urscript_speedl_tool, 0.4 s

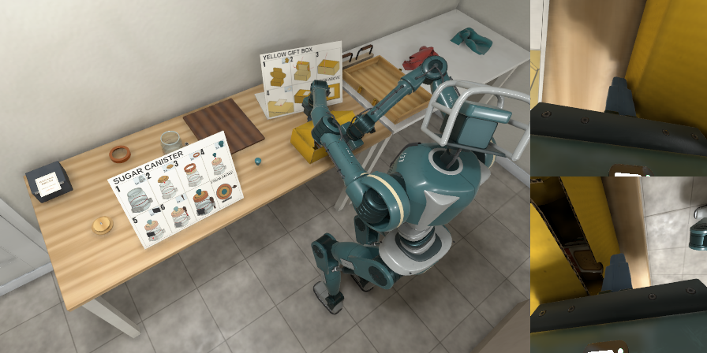R 400 1074 923, -18 95 26, 51 32 -80, 0. L 286 1101 1080, 0 100 1, 55 1 -84, 0. Base. Camera 1159, 6 82 57, 100 -7 0

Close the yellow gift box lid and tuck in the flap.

speedl(in_tool([-0.001, 0.011, 0.019, -0.53, 0.01, -0.01]), a=5) # right
rq_move(254) # right
speedl(in_tool([0.000, 0.000, 0.000, 0.00, 0.00, 0.00]), a=5) # left
rq_move(255) # left
set_base([0.000, 0.000, 0.000])
